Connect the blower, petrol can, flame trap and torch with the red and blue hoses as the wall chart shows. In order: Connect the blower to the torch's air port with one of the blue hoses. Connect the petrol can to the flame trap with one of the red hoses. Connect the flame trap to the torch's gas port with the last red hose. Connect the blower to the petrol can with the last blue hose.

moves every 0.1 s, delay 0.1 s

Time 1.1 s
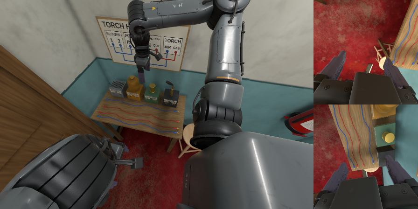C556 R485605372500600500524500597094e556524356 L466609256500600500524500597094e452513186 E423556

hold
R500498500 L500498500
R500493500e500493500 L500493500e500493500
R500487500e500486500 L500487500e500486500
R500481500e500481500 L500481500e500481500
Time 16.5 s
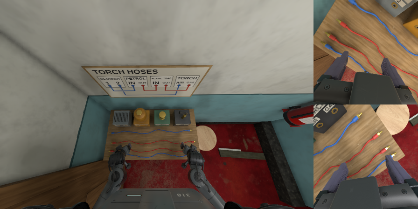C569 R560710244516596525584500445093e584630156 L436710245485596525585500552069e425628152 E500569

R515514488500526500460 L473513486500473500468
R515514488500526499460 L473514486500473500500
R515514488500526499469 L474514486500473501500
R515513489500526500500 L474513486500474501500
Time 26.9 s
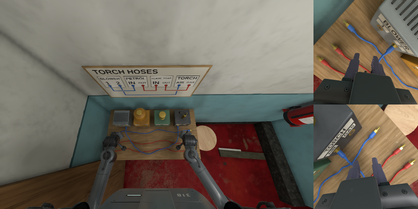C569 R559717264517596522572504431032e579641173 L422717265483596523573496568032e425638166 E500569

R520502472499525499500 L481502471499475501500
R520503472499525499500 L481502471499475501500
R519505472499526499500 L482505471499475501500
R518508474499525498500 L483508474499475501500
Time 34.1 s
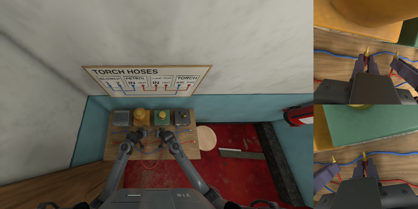C569 R502724277472591529595530499013e561647186 L479724278528591529596470500013e437645181 E500569

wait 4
R500500501 L500500501
R502501505 L498501505
R503501510 L496501510
R503500511 L497500511
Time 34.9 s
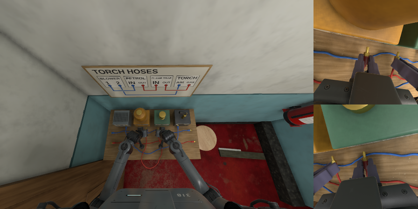C569 R503724280472591529595530499013e560647188 L478724280528591529596470500013e437645182 E500569

R501500509 L498500510
R500500508 L500500508
R500500509501500500500 L500499509
R500499511 L499498512501500500500
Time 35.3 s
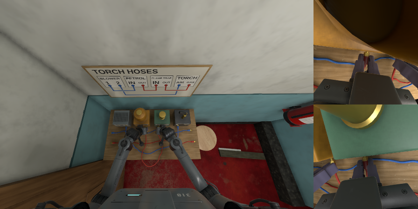C569 R503724283472591529595530499013e559648191 L477724283528592528596471499013e438646186 E500569

R501498515502500500500e501501510 L499498515502499500500
R501497518e501501511 L499497518503499500500
R501497520502501500500 L498496521
R501497519 L498496519
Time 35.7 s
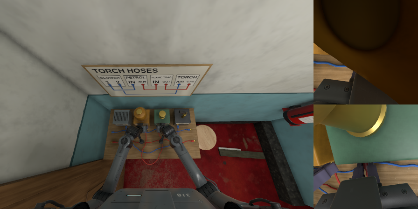C569 R503724286472592528596530499013e558648195 L477724286529592528596470499013e439647190 E500569

R501497517
hold
hold
R501498512 L499497512
R501499507 L499498507502499500500
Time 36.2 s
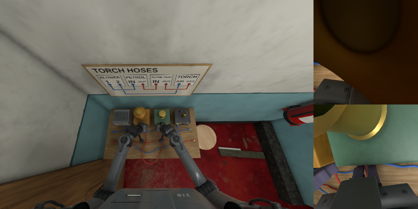C569 R503724286472592529596530499013e558648194 L478724286529592528596470499013e439647189 E500569

R500500502501501500500 L499499502
R500501497500500500500 L500500498501499500500
R500501497 L500500497
hold
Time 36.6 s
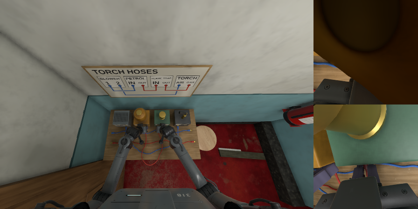C569 R503725285472591530595530499013e559648192 L478725285529591529596470499013e438647187 E500569

R500501497
hold
L500500499
hold
hold
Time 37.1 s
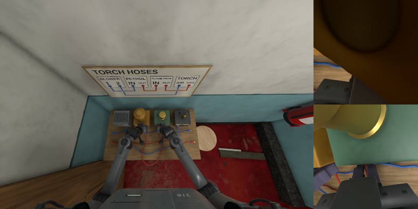C569 R503725285472591530595530499013e559648192 L478725285528591529596470499013e438647187 E500569

hold
R500501496499500500519 L500500498500500500519
hold
hold
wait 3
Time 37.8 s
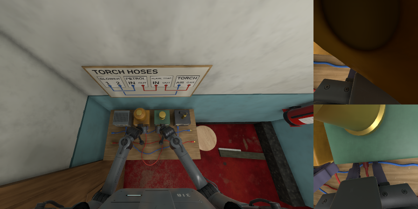C569 R503725284472591529595530499032e559648192 L478725285528591529596470499032e438647187 E500569

hold
hold
hold
R504492496499505499500 L497493496499495500500
R509484492499511498500 L492485491498489501500
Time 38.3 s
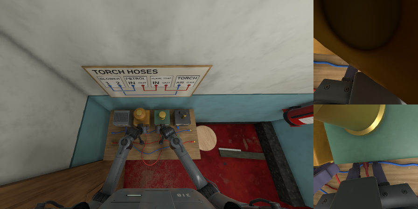C569 R504725284472592529596529498032e559648191 L477724285528591529596470501032e438646185 E500569

R519484484498517497500 L483484483497483503500
R529488479496522497500 L473487479496478504500
R537492478496525497500 L466492478496475504500
R542497479496526496500 L461497479496474504500
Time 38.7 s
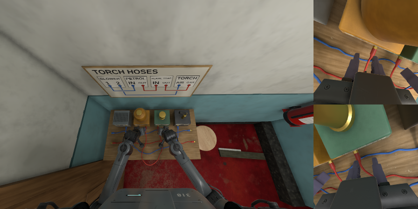C569 R514718277485594531592525470032e566646182 L468718278515594531592475529032e435643175 E500569

R546500483496526495500 L458499481496475504500
R547502486496525495500 L456501485496475504500
R548502488496525495500 L455502487496474505500
R549502488496526495500 L455502486496474505500
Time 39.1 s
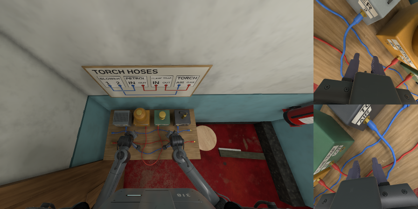C569 R534718269502596528574517435032e572644178 L449717270498596528575483564032e431640170 E500569

R549502488497526496500 L455501486496475504500
R549502487496526496500e512498501 L455502486496475504500
R548503487496526495500 L456503485496475505500
R547504489496525495500 L457504486496475505500
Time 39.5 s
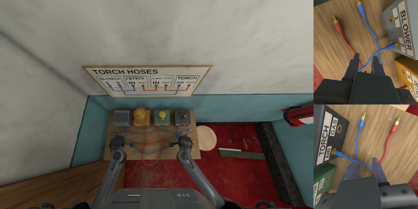C569 R555718263517597518544509410032e576643177 L429718264483597518545492589032e429640170 E500569

R544509488496525495500 L459509486496475504500
R540514487496524496500 L463514485496476504500
R531515489497519497500 L472515488497481504500
R521513491497514497500 L481512492498487503500
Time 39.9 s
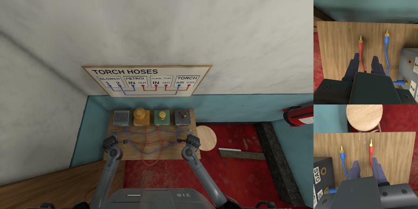C569 R575723256528596503505501400032e574643177 L410724257472596503507499600032e429642174 E500569

R511508496498507498500 L491507495499493501500
L497502499
hold
hold
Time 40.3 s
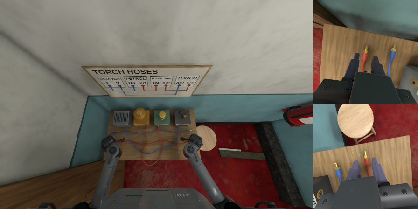C569 R577726255529596499499500400032e573644178 L408725256471596500501500600032e430643176 E500569

hold
hold
R500508500 L500508500e501501502
R500516500 L500516500
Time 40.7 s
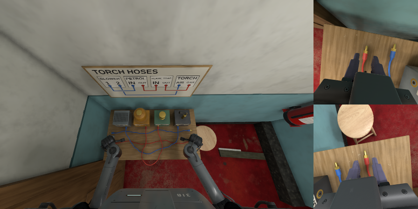C569 R577727255529596499499500400032e571644178 L408727256471596500501500600032e431643176 E500569

R499518499500501500500 L500517500
R500515500 L501515500500499500500
R500512500501500500500 L500513500
R500510500 L500511500
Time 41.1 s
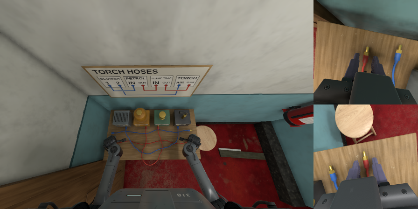C569 R577734255529596499498500400032e565645178 L408734256471596500500500600032e435644178 E500569

R499506499
hold
R500500501 L500500500
hold
hold
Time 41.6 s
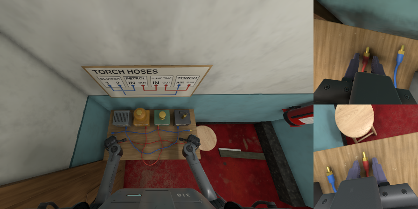C569 R577735255529596500499500400032e564645179 L408735256471596500500500600032e435644178 E500569

hold
R500500500500500500468 L500500500500500500468
hold
hold
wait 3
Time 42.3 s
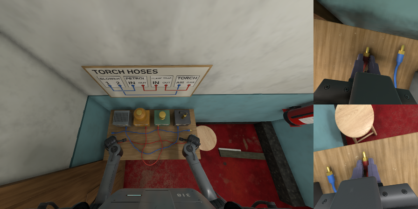C569 R577735255529596500499500400013e564645179 L408735256471596500500500600013e435644178 E500569

hold
hold
R500497500500497500500 L500490501501504499500
R500494500500493500500 L502479502501508499500
R500490500500488500500 L511471502502511498500
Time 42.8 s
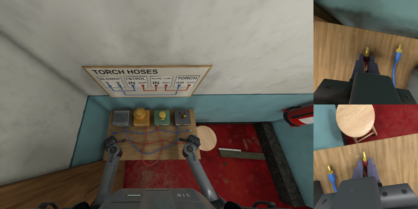C569 R577734255529596501504500400013e566644177 L408731256472596503506499600013e434643176 E500569

R500487501500485500500 L523468505503514497500
R500486502500483500500 L534473503503516497500
R498487504500483500500e519494492 L540481500503517497500
R497488505500483500500 L545490494503517497500e495489481
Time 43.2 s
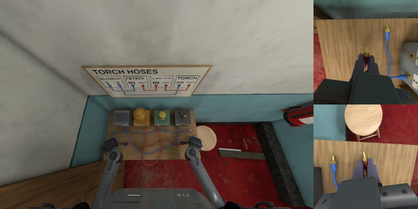C569 R576728257528595510532500405013e573642173 L424718257479597514533493594013e429639167 E500569

R496488506500483500500 L548497490503517496500e499489481
R495488507500483500500 L549500488503517496500e500490483
R494489509500483500500 L550500489504517496500e500492487
R494489510500483500500 L549500493504517496500
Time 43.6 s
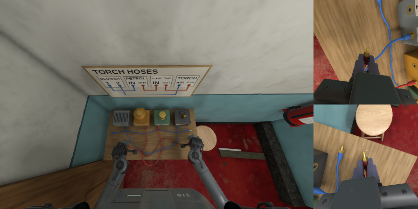C569 R575723260525595516553500415013e579640171 L443718252488597523553487584013e428635160 E500569

R493490509500483501500 L548500497503517496500
R493491510500483501500 L548500503503516497500
R493493510500483500500 L547500507503516497500
R492495512500483500500 L547500512503517496500
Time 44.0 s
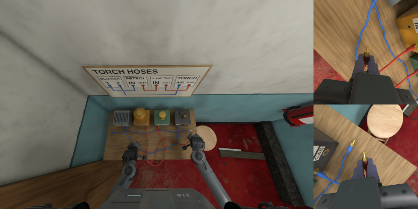C569 R572719264520596522573500432013e582639170 L465718252499596529572481567013e430636162 E500569

R491497512500483500500 L546499517504517496500
R491499512500483500500 L545499521503517496500
R491501512500483500500 L546499523503517496500
R491503511500483501500 L546499524503516496500
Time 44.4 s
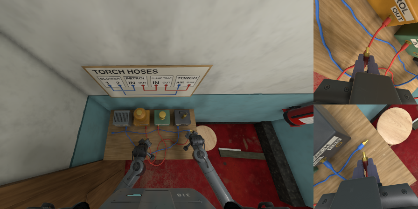C569 R568719269514596526589499454013e582639172 L486718261513594532585473545013e435641170 E500569

R491505510500483501500 L545500524503516496500
R491507510500483500500 L545500524504517496500
R492508510500483500500 L545501524504517497500
R493508509500483501500 L543506522503517497500
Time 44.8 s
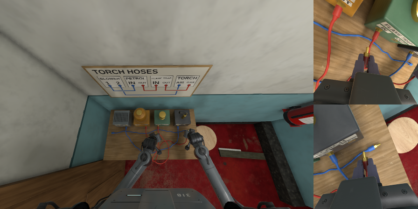C569 R563722274505596529598500482013e581641175 L509719272527591532593467516013e442645182 E500569

R493508508500484501500 L540512519503516496500
R494507506500488500500 L531513514502512496500
R496506504500492500500 L520511509501508498500
R498503502500495500500 L510507503501504499500
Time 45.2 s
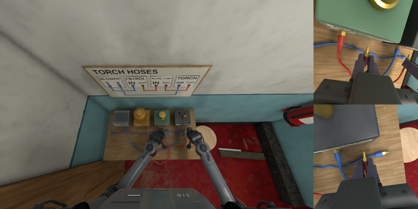C569 R561725277501596530600500498013e581642178 L520724277535589529593463501013e450647192 E500569

hold
hold
L499500500500500500500
hold
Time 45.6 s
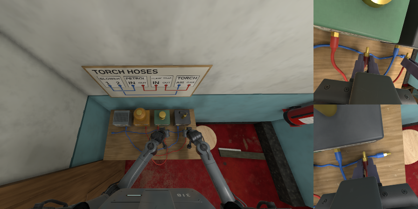C569 R561725277500596529600500500013e581642178 L521724277536589529593462499013e450647192 E500569

hold
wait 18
R502500504 L498500504
R504499508 L497501508
R503499510 L497501510
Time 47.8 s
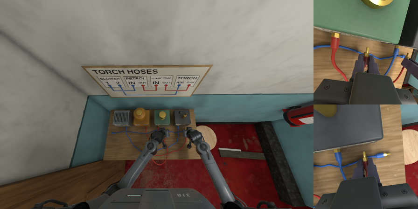C569 R562725279500596529600500500013e581643179 L520724279536589529593462499013e450647193 E500569

R501500508 L498500509
R500500507 L499500507
R500500506 L500500507
R500499507 L500499508
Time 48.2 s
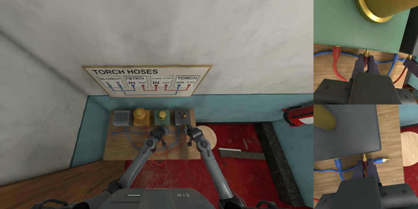C569 R562725282500596529600500500013e580644182 L520724282536589529593462499013e451647196 E500569

R500499510501501500500 L499499510501500500500
R500498513 L499498514e498501510
R500497515502500500500 L499498516502499500500
R500497517 L499497519
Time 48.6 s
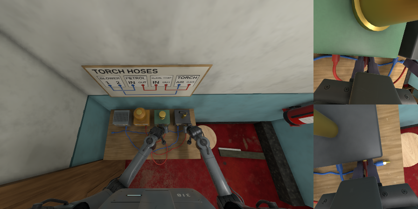C569 R562725284500596529600500499013e579644185 L520724285536589528593463498013e451647199 E500569

R500496520503500500500 L499496521
R500496517 L499496519503498500500
hold
hold
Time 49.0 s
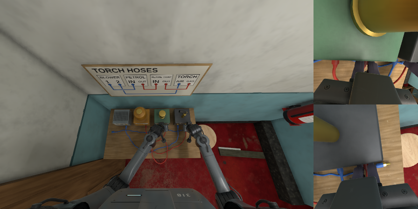C569 R562725286501596529600500499013e579645187 L520724286536589528593463499013e452647201 E500569

R500497512 L499497514503499500500
R500498507502500500500 L499498508
R500500502 L499499502502499500500
R500501498501500500500 L500500498
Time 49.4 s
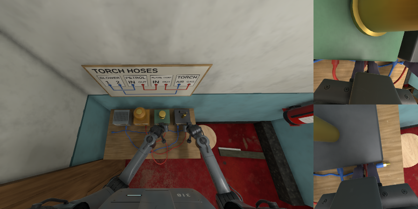C569 R562725285501596529600500499013e579644185 L520724285536589529593463499013e451647199 E500569

R500501497 L500500497500500500500
hold
hold
L500500499
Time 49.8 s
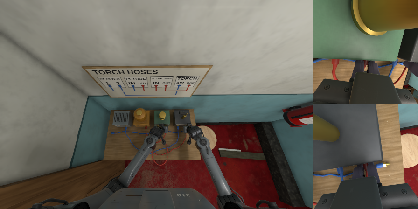C569 R563725285501595530600500499013e580644184 L520725285536589529593463499013e451647198 E500569

hold
hold
hold
R500501497499500500519 L500500498500500500519
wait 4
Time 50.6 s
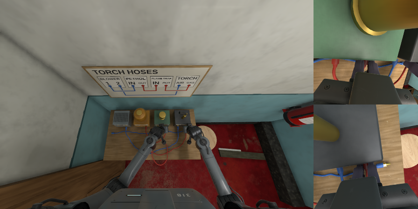C569 R563725284501595530600500499027e580644184 L520725285536589529593463499014e451647198 E500569

R500500499
hold
hold
hold
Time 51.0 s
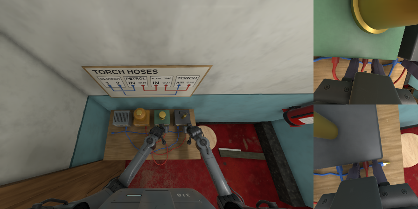C569 R563725284501596530600500499032e580644184 L520725285536589529593463499032e451647198 E500569

hold
hold
R499500500
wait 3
R500498499500504500524 L495492495499496501500
R501495498500508500500 L488483488498490502500
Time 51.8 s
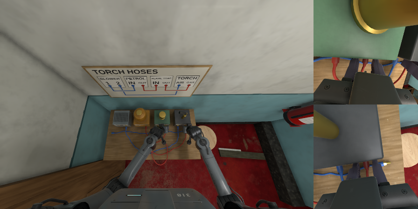C569 R562725284501596530600500498032e579644183 L520724285536589529593463500032e450647197 E500569

R501493495500512500500 L474484479497485503500
R501491494500517500500 L461488474496481503500
R501490494500519500500 L451493478496480504500
R502490494500520500500 L446498486496480504500
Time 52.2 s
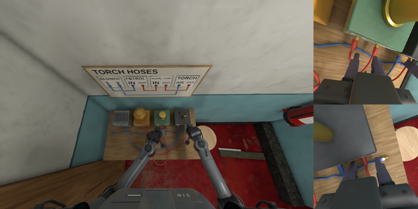C569 R563721282507596529597500477056e579644181 L506717276524592532591467524032e442646185 E500569

R504492493500521500500 L444500494496480504500
R504494491500521500500 L443501498496479505500
R504496489500520500500 L442502499496479505500
R505497488500520499500 L442502500496480504500
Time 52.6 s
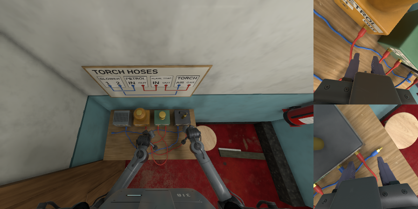C569 R564718278516596525583501444056e581643181 L478717273506595531579476557032e436644179 E500569

R505498487500521499500 L443502499496480504500e488499498
R506499488500521500500 L444501499496480504500
R507501491500520500500 L443501499496480505500
R509503494499520500500 L443501498496480505500
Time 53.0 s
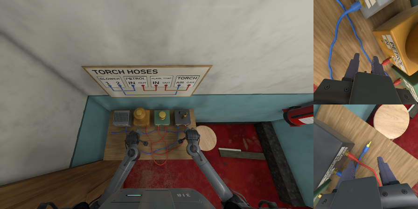C569 R566717273522596519564501423056e584643183 L456718273494596526562483577032e432644178 E500569

R509506498499520500500 L444501499496480504500
R508508502500520500500 L444501498496480504500
R506509503500520500500 L444501498496480504500
R504510504500520500500 L444502498496480504500
